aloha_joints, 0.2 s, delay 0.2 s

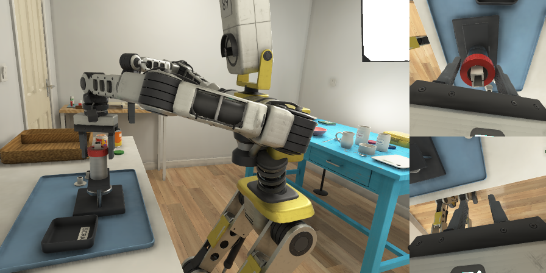R joints 143 65 -126 112 -67 94 -141, 374 -309 233, 0 0 -100, 4 -100 0, 42. L joints 105 -10 -100 54 -71 89 -43, 481 -95 167, 0 0 -100, 96 -26 0, 66. Torso joints 353. Base. Camera 419 710 431, -31 -92 -25, -95 31 6
[1.827, -0.172, -1.744, 0.948, -1.243, 1.548, -0.743, 0.60, 2.492, 1.128, -2.208, 1.956, -1.162, 1.642, -2.457, 0.38, 0.353, 0.000, 0.000, 0.000]

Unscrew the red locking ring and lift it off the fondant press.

[1.825, -0.172, -1.745, 0.949, -1.243, 1.546, -0.746, 0.24, 2.491, 1.128, -2.208, 1.956, -1.162, 1.642, -2.457, 0.38, 0.353, 0.000, 0.000, 0.000]
